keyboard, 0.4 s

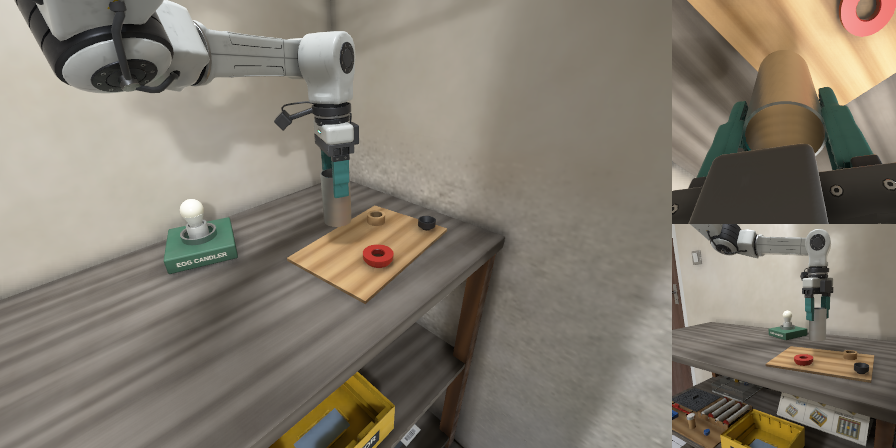R -13 245 601, 0 100 0, 30 0 -95, 58. Base. Camera 1202, -2 49 87, 100 5 0

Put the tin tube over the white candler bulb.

> a83 r39 s3 x9
